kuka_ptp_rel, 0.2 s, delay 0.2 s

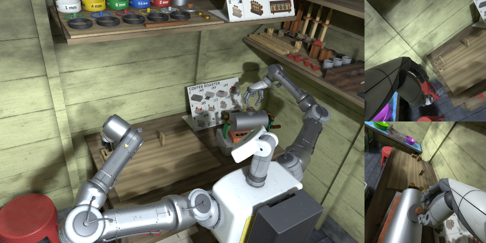R joints 70 84 -45 77 121 -87 -43, 624 -501 312, -4 1 -100, 51 86 -1, 33, tips 15 26 134, 26 75 136, 7 75 135, -11 43 71. L joints 125 112 -95 138 94 -75 53, 469 385 383, 0 0 -100, -100 0 0, 40, tips 14 -23 134, 25 -79 135, 7 -79 135, -11 -44 71. Torso joints 659. Base. Camera -441 634 1202, 69 -43 -58, -49 -87 7

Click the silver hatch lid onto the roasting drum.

R: PTP_REL {A1 0.14, A2 0.06, A3 0.09, A4 0.05, A5 0.02, A6 -0.17, A7 0.16}
R: GRIP(33.1)
L: GRIP(39.6)
